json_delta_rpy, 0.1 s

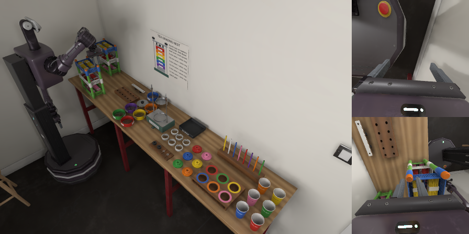R 431 -130 1098, 0 0 -100, -98 20 0, 30. L 74 293 393, 0 0 -100, 0 100 0, 110. Base. Camera -569 -1814 2101, 58 48 -66, 63 -78 0

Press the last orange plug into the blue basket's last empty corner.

{"right": {"position": {"x": -9.3, "y": 8.9, "z": 12.3}}}
